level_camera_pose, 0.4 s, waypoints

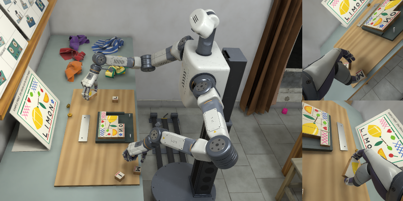R -281 1136 1516, 0 100 1, -51 0 -86, 67, tips 15 7 124, 24 90 125, 6 89 125, -10 43 56, -22 42 51. L 8 1137 1018, 0 100 0, 98 0 -18, 52, tips 15 -13 124, 24 -80 125, 6 -80 125, -10 -40 66, -22 -39 59. Base. Camera 2029, 4 61 79, 100 -7 0
R430784629500600501449500414067t500500500i500500500m500500500r500500500l500500500 L502784504500600500598500482052t500500500i500500500m500500500r500500500l500500500 B500500500

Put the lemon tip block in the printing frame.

R442784620500600500514500401052t500517499i499494501m500490499l501500500 L505792501501600500599499489052
